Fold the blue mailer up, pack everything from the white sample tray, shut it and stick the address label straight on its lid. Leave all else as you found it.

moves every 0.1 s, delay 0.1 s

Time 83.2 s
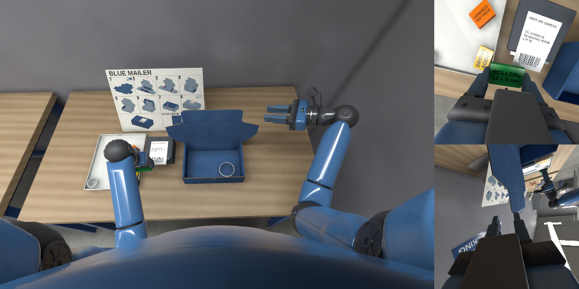C561 R543645361412534533465500406032e564650273 L431694333497598520599501510069e445654245 E498561

L557493514500504499500
L556495519500503499500
L556496521500503499500
L555498522500503499500
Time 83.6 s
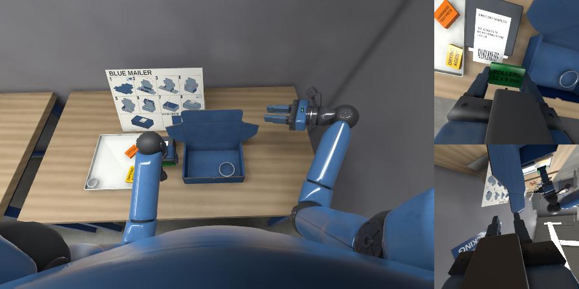C561 R543645361412534533465500406032e564650273 L455691340498598520600501505069e446654253 E498561

L554501523
L551509525501502499500
L545519526
L527532518
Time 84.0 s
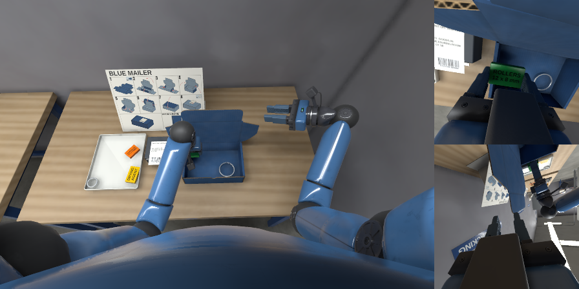C561 R543645361412534533465500406032e563650273 L478694350499598520600500502069e452652266 E498561

L509540507
L500540501
L499535500
L500529500500500500500
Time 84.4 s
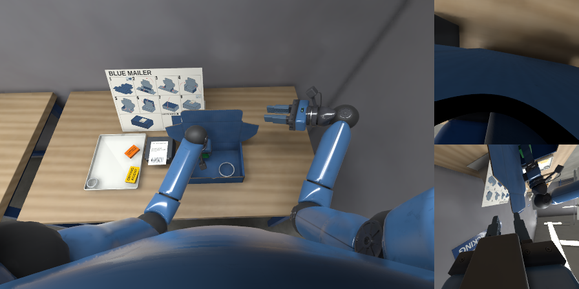C561 R543645361412534533465500406032e563650273 L482711353500598520600500502069e453651267 E498561

L500523500500500500510
L501513500500500500509
L500504500
hold
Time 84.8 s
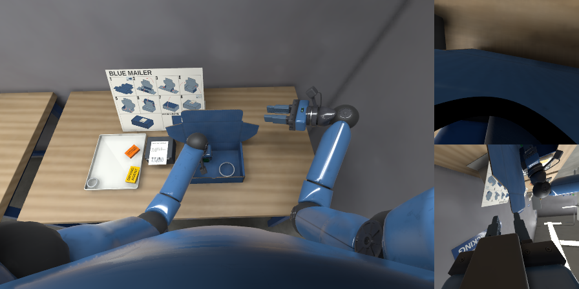C561 R543645361412534533465500406032e563650273 L482719353499598520600500502070e453651268 E498561

hold
hold
hold
hold
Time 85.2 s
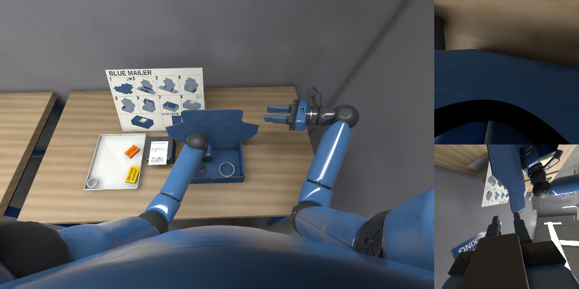C561 R543645361412534533465500406032e563650273 L482719353500598520600500502078e453651268 E498561

hold
hold
L501499499
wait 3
L500474499
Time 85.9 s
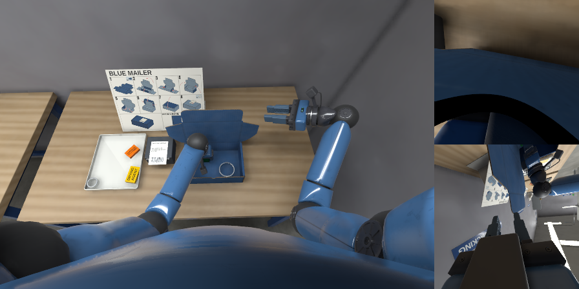C561 R543645361412534533465500406032e564650273 L482719353500598520600500502078e453651268 E498561

L500449497500500500476
L500441492
L497446487500501500500
L481461484501505500500
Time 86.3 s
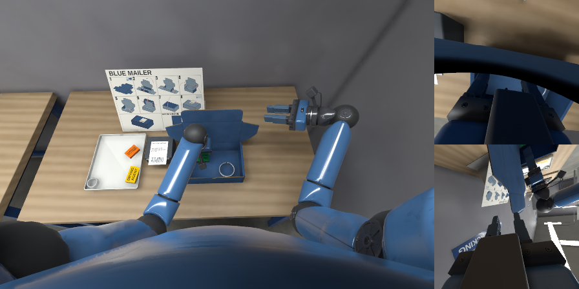C561 R543645361412534533465500406032e563650273 L482696350500598521600500501056e452652265 E498561

L462478484502509499500
L449492489503513498500
L443500496503515498500
L441503503501515499500
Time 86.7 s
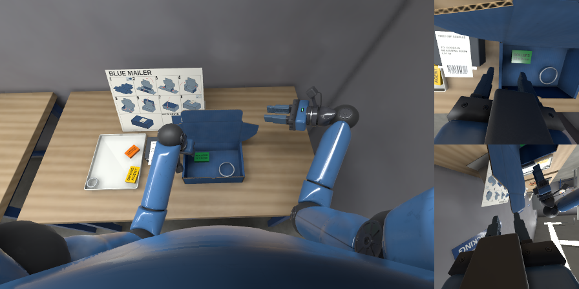C561 R543645361412534533465500406032e564650273 L462690346507597524598497483054e446654255 E498561

L442503507499515500500
L443502510499515500500
L443502511498515500500
L443502512497515499500
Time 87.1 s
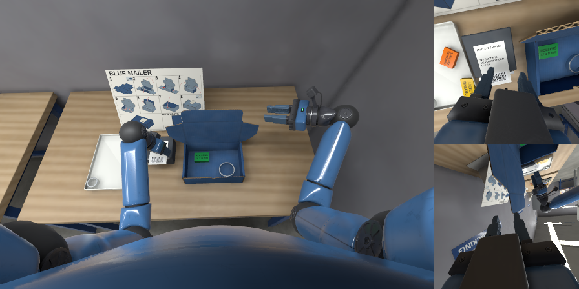C561 R543645361412534533465500406032e563650273 L436691349514597520592495461054e442653261 E498561

L443502513497515499500
L444508515498513500500
L445516517500511502500
L449523519502508505500
